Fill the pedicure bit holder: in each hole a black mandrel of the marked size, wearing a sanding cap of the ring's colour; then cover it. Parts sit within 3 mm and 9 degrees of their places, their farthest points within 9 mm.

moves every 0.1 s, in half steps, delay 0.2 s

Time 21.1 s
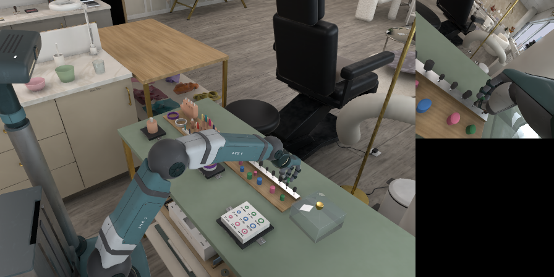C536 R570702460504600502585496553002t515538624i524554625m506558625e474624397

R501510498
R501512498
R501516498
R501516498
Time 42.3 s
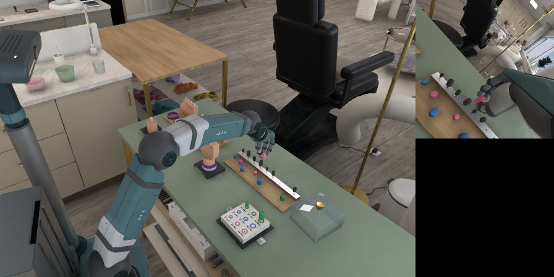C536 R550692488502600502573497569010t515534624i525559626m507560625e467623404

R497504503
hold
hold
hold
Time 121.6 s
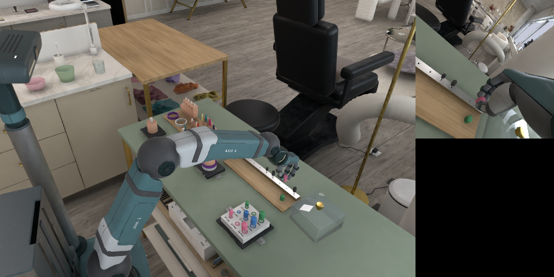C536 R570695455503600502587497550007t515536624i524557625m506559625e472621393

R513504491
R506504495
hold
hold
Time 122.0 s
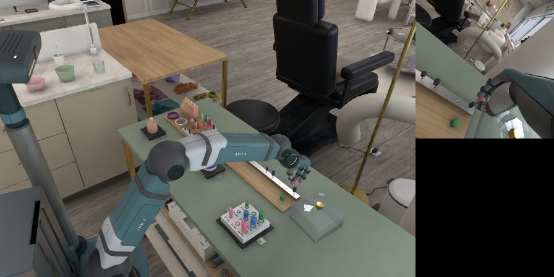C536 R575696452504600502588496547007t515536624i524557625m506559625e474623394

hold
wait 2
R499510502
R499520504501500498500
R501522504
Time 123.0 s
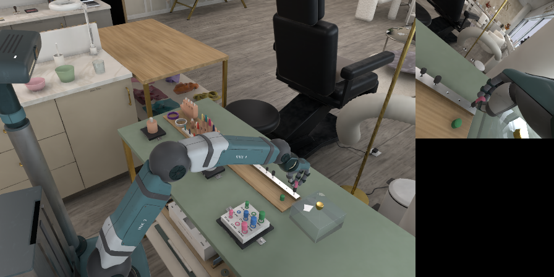C536 R575700453504600502588495548007t515536624i524557625m506559625e475623394

R499510498
R499512498
R499518498
R500522500
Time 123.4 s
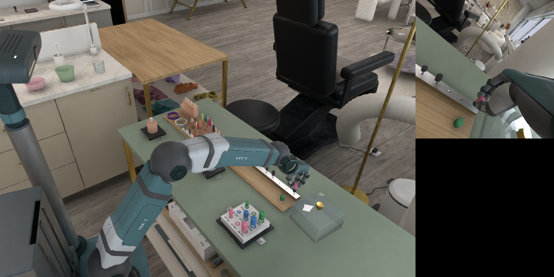C536 R575702453505600502588495548007t515536624i524557625m506559625e476624394

R500524500
R500526500
R500526500
R498520499
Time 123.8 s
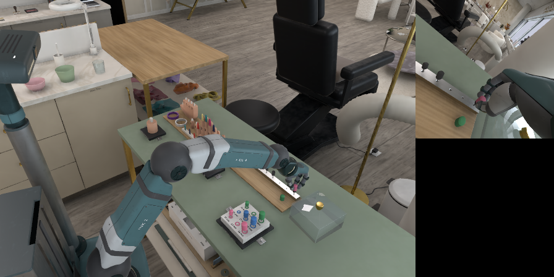C536 R575705453505600503588494548007t515536624i524557625m506559625e476624395

hold
hold
hold
R501482498
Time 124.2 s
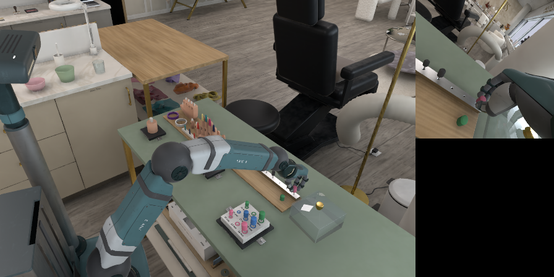C536 R575706453505600503588494548007t515536624i524557625m506559624e476624395

R497450497
R477422485
R449418468
R427440451500502500500
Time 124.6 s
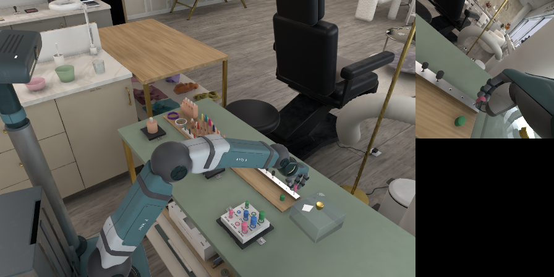C536 R575700452505600502588495548007t515536624i524557625m506559625e473621393

R411470440
R404490436
R400498435499502502500
R400500435
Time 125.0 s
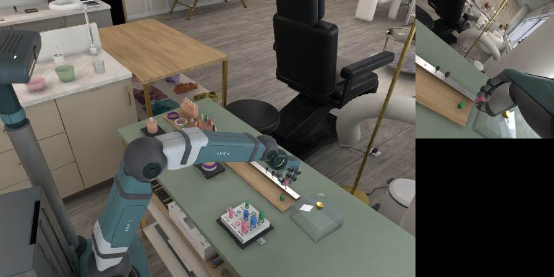C536 R559689442505600503588494547007t515536624i524557625m506559625e455612383

R400500435499502502500
R402500436499504502500
R404504436
R413514443499504502500
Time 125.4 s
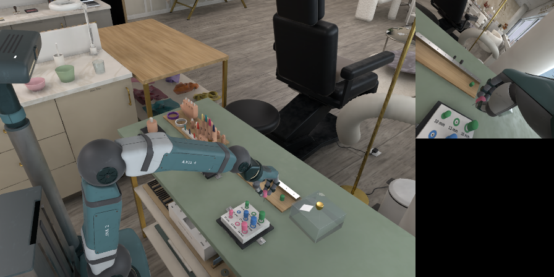C536 R538689428506600503589494545007t515536624i524557625m506559625e435607372

R427522451
R455526470
R479524486
R495518494
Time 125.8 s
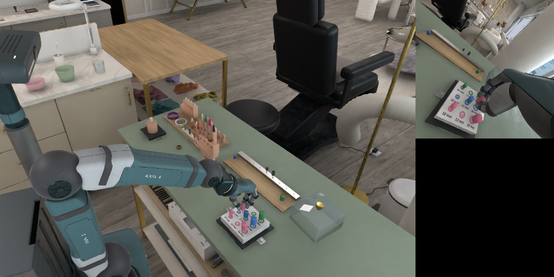C536 R521692417506600503590494543007t515536624i524557625m506559625e420608365

R501508498
hold
hold
hold
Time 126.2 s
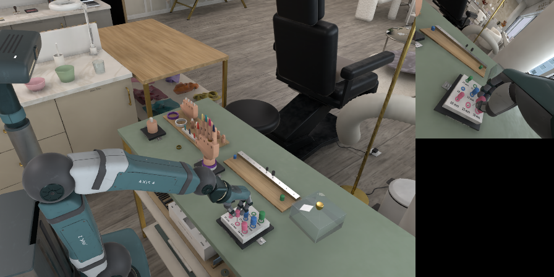C536 R520695416505600502590495543007t515536624i524557625m506559625e420608365

R500500500500500500500
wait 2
R503512505
R503520509500498500500
R503522509
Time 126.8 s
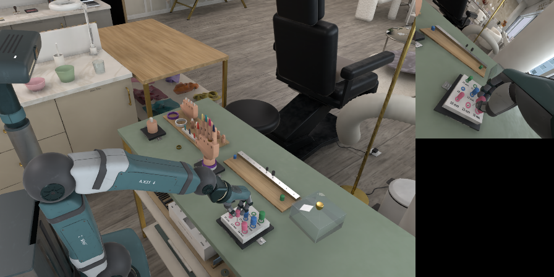C536 R520696417505600502590495543007t515536624i524557625m506559625e421608365

R501518504
R500514500
R500514500
R500514500
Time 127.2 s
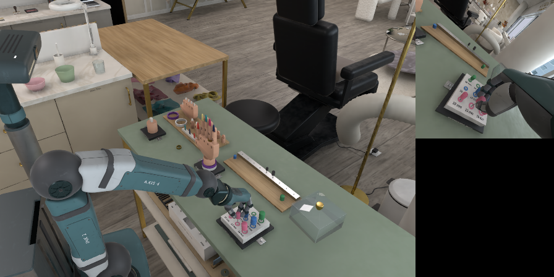C536 R521700418505600502590495544007t515536624i524557625m506559625e424608367

R500514500
R500514500
R498514499
R498510499
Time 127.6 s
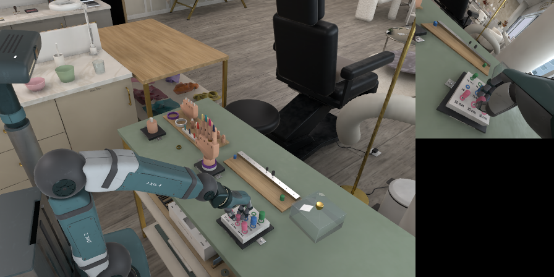C536 R521703418505600502590495544007t515536624i524557625m506559625e425607367

R501508498
hold
hold
hold
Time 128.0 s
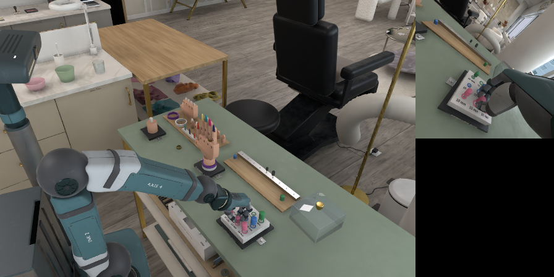C536 R521704418505600502590495544007t515536624i524557625m506559625e426607368

R500502500t501506498i499496499m500497499
R500500500t501500500i500499500m500499500
Rt500498500i500502500m500502500
R500498500t500497500i500504500m500504500
R508480507
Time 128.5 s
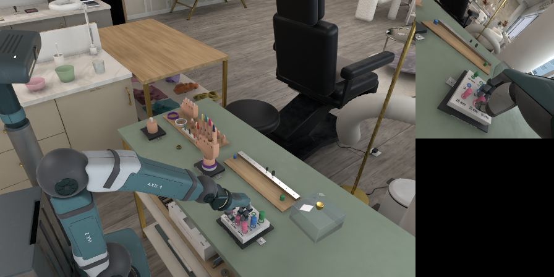C536 R521704418505600502590495544010t516534624i524558626m506560625e426607368

R521462514t500498500
R549468533500498500500i500503500
R573484551500496500500i500502500
R586496561499496502500t500499500m500501500
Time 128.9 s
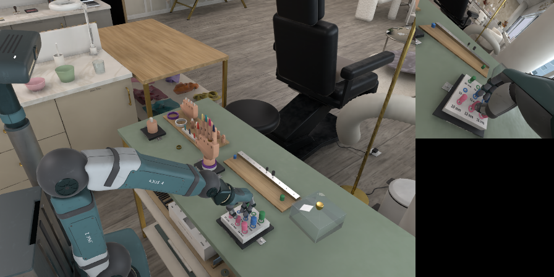C536 R525699421505600502589495544016t515531624i524562625m506563625e429607369

R588498563500496500500
R588500563t500499500
R588504563501498498500
R586508561500498500500
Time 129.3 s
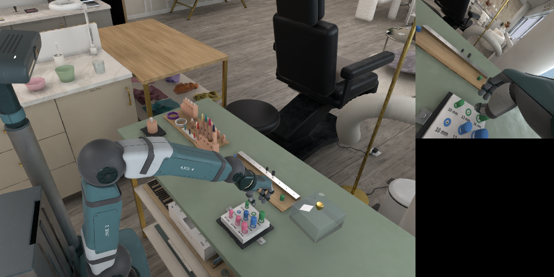C536 R544698434504600502588496547018t515531624i524563625m506564625e447609379

R584514560500498500500t500499501
R573526551501498498500
R553532539
R531528522
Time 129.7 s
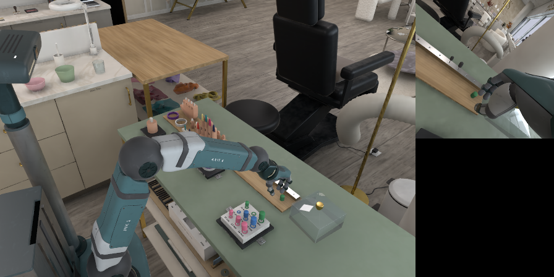C536 R560701446503600501587497548019t515530625i524563625m506564625e464616388

R514520510
R503512503
R500506500500500500500
hold
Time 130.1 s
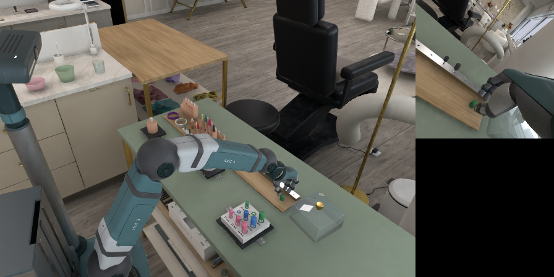C536 R565706449503600502587496549019t515530625i524563625m506564625e469619391

hold
hold
R500514500t500498500i500502500m500502501
R500528500
R499530502m500501500
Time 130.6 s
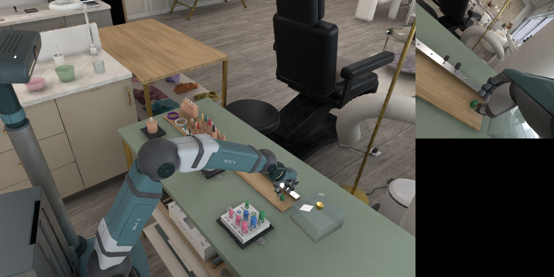C536 R565706449503600502587496549019t515529625i524564625m506564625e469619392

R498524499
R498514499
hold
hold
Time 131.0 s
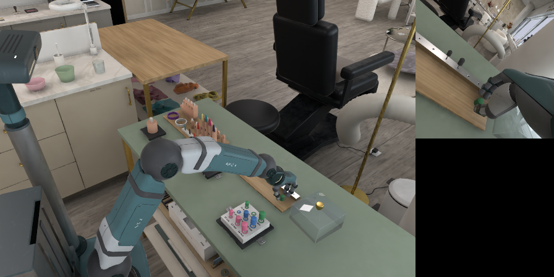C536 R564712449503600502587496549023t515528625i524565625m506565625e471620392

hold
Rt500507500i500495500m500495500
R500502500
Rt500507500i500494500m500495500
Rt500506500i500494500m500495500
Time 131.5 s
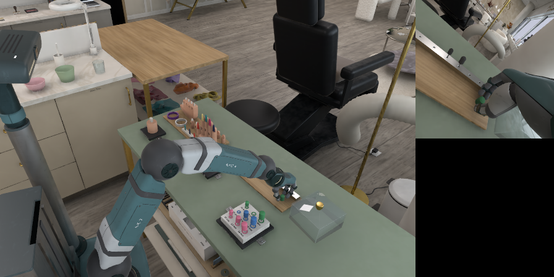C536 R564712449503600502587496549014t515532625i524562626m506562625e471620393

Rt500501500i500494500m500499500
R500496500t500503499i499498499m500499499
R500478500t501510497i499497498m500497498
R500454506t502516495i498496498m499494498
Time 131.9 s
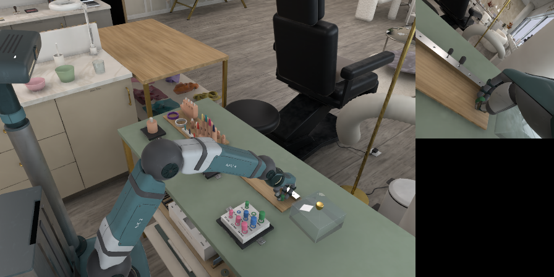C536 R564712449503600502587496549010t515533625i524557626m507560626e471620393

R496430520500496500500t501513495i499495498
R492422539500492500500t501512496
R486440567500488500500i499494498m500494497
R484466589500484500500t501510497m500493497
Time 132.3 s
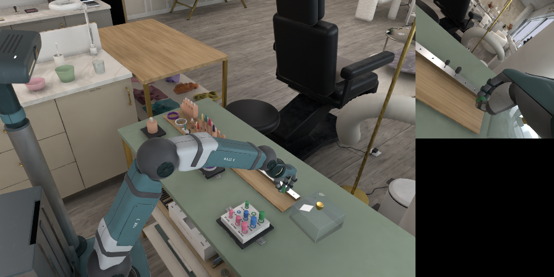C536 R564700453503600502586496551007t515537624i524558625m506560626e468618392

R483488591500484500500
R485498579500488500500
R489502553502492501500t500511496
R493504529
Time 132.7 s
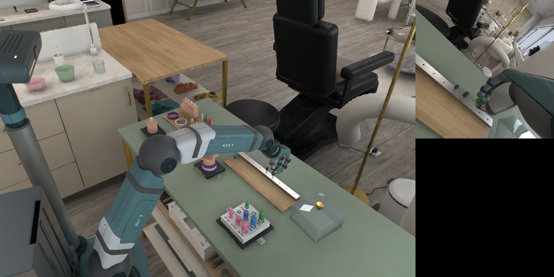C536 R561696470503600502580497560007t516536624i524558625m506560626e469621398

R496504513
R498502506t500510497
hold
hold
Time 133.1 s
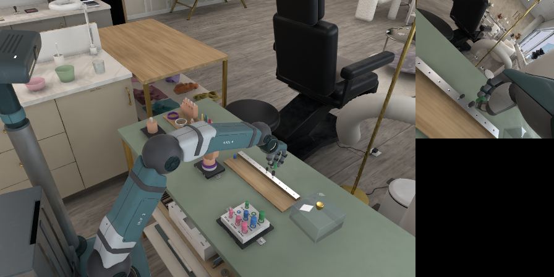C536 R560696474503600502579496561007t515536624i524558625m506560626e470623400

hold
hold
hold
R501512502501498498500
R501522502
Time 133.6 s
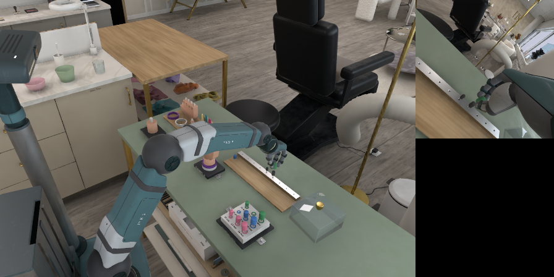C536 R560696474503600503579496561007t515536624i524557625m506559625e470623400

R501522502
R500516500
R500512500
R498512499
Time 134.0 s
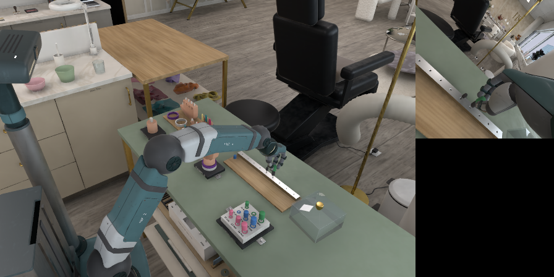C536 R560700475504600503579495561007t515536624i524557625m506559625e471623401

R499510498
R499510496
R499514496t500512497m500493497
R499518498t500513495i499494498m500493496
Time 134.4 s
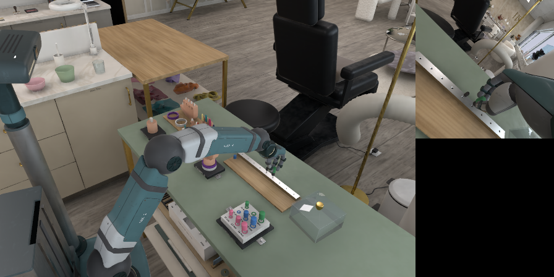C536 R560702475504600503579495561007t515536624i524557625m506559625e471624401

R498522499t500515495m500492496
R500524500i498493498
R500526500
R500526500i498494498
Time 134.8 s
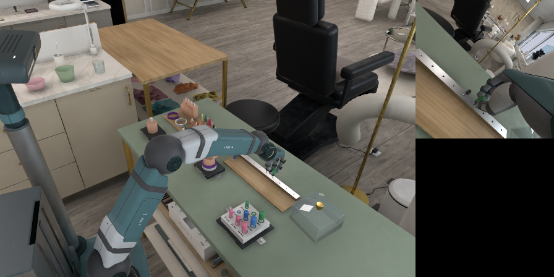C536 R560705474504600503579495561006t515537624i524557625m506559625e471624401

R500520500
hold
hold
R499486498
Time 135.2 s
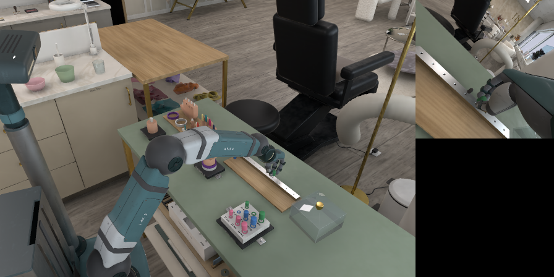C536 R560706474504600503579495561006t515536624i524557625m506559625e472624402

R496458493
R484438468500502500500
R468438438500504500500
R456458416500508500500
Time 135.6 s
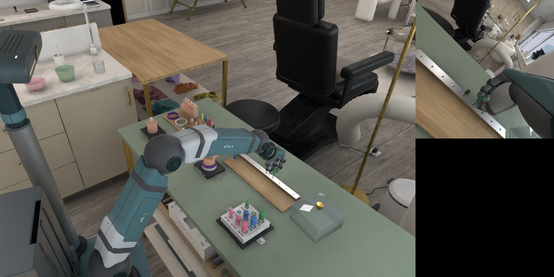C536 R559699472504600503579495561007t515536624i524557625m506559625e469621399

R452480409500508500500
R452492402499510502500
R450496400499510502500
R450500400499512502500
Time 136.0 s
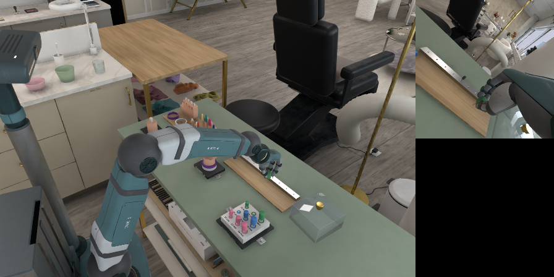C536 R549694454505600503583495556007t515536624i524557625m506559625e456612387

R450502402499512502500
R456502410498512501500
R464504423498510501500
R477508450
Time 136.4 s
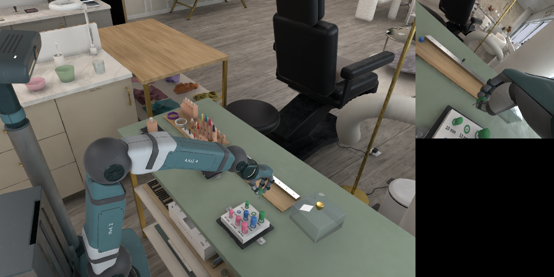C536 R539694434505600502587495549007t515536624i524557625m506559625e442608376

R488510471500504500500
R498510487
R500506494
hold
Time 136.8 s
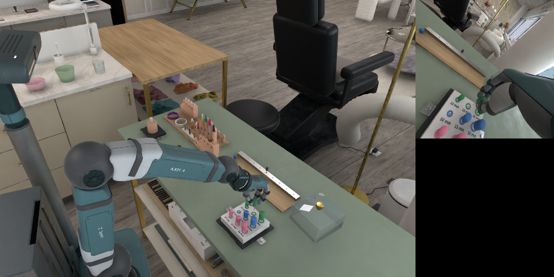C536 R535695427505600502589495545007t515536624i524557625m506559625e437607373

hold
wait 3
R503508505
R503518509500498500500
R503520509
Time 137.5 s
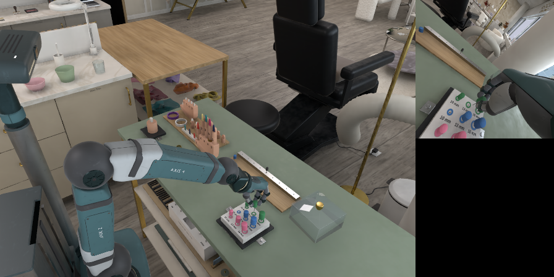C536 R535696427505600502589495545007t515536624i524557625m506559625e438607374

R501518504
R499514502
R500514500
R500514500
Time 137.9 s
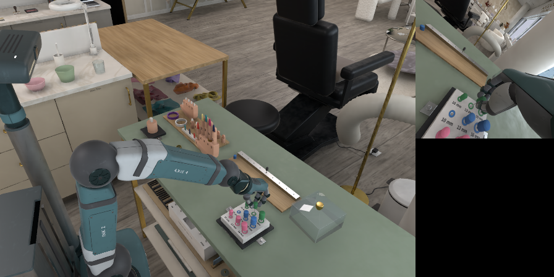C536 R536700428505600502589495546007t515536624i524557625m506559625e440608375

R498516499
R498514499
R498514499
R500510500
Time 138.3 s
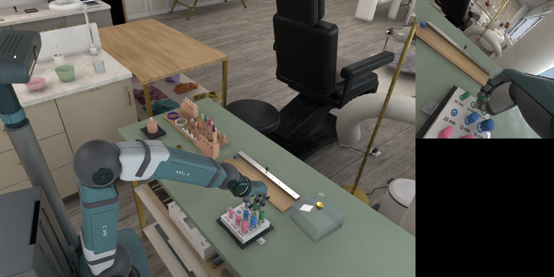C536 R536703428505600502589495546007t515536624i524557625m506559625e441608375

R500506500
R500502500
R500502500
hold
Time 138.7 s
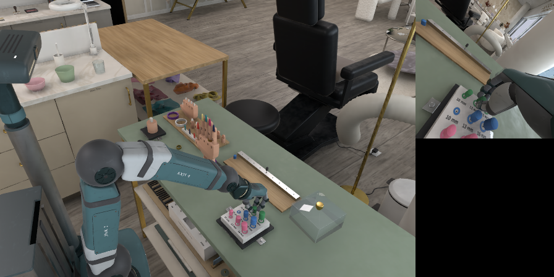C536 R535704428505600502589495546007t515536624i524557625m506559625e442608376

hold
R500500500t500511496i499496498m500494497
Rt500504499i500499499m500498499
R500498500t500499500i500501500m500501500
Rt500497500i500503500m500503500
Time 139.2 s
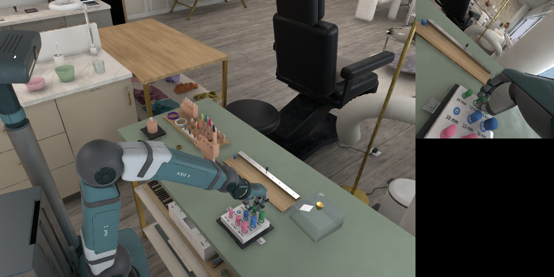C536 R535704428505600502589495546008t515536624i524557625m506560625e442608376

R500490500t500495500i500505500m500505500
R500480500
R500470500t500497500m500501500
R500470500i500502500m500499500
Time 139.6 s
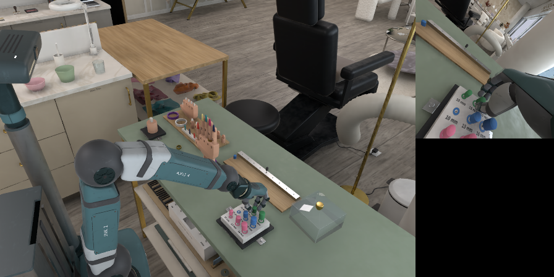C536 R535702428505600502588495546017t514531624i524562625m506565625e441608375

R500480500
Rt501499500
hold
hold
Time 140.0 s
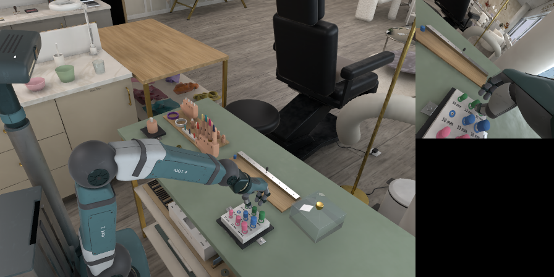C536 R535698428505600502588495546019t515530624i524564625m506564625e439608374

R500498500
R500488500e502488501
R500474500e502472501
R500462500e502460501
R500452500e498456499
R500444500e496456499
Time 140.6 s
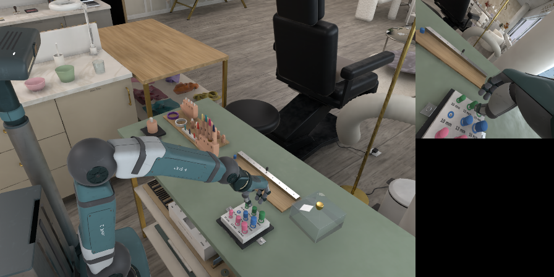C536 R535694428505600502588495546019t515529624i524564625m506564625e439603374

R500450500e498456499
R500454500e500456500
R500456500e500456500
R500456500e500456500
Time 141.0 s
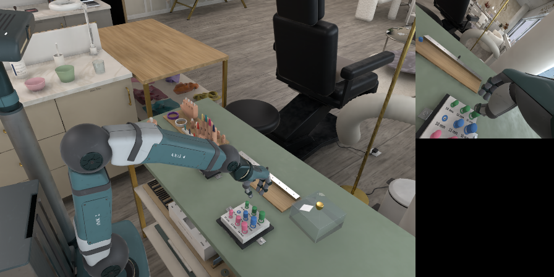C536 R535684428505600502588495546019t515529624i524564625m506564625e438593374

R500458500e502456501
R500458500e502456501
R500458500e500456500
R500458500e500458500
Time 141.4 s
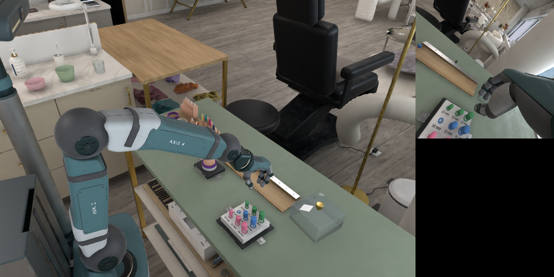C536 R535674428505600502588495546019t515529624i524564625m506564625e438584374

R500458500e500458500
R500458500e500458500
R500462500e502458501
R500472500e505460504
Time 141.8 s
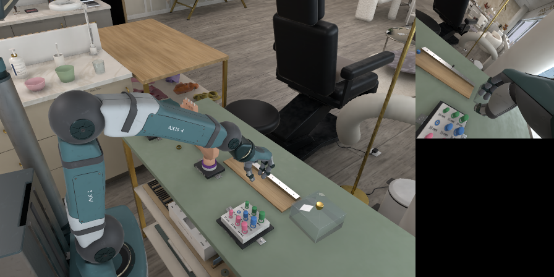C536 R535665428505600502588495546019t515529624i524564625m506564625e438575374

R500486500e505474504
hold
hold
hold
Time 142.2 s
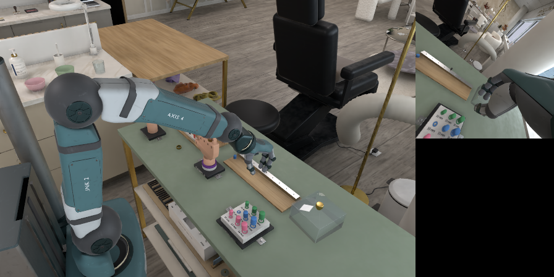C536 R535661428504600502588495546019t515529624i524564625m506564625e439570374

hold
R503498524494492505500
R507500552491484508500
R512502581486478511500
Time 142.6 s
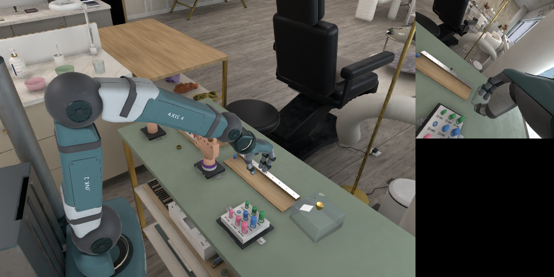C536 R536660430504600501588496548019t515529624i524564625m506564625e440570375

R513500598486474513500
R512500608483472514500
R509500611483470514500
R506500612484470512500
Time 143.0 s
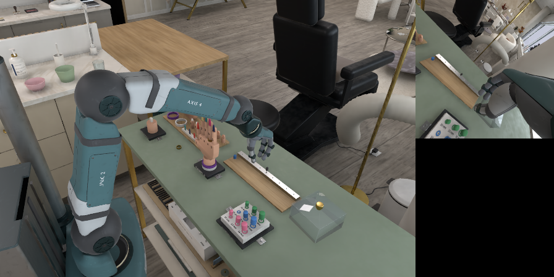C536 R538661448495599490577510563019t515529624i524564625m506564625e453574385

R504500614485470510500
R503502616485472510500
R501504615485472510500
R495510615485472508500
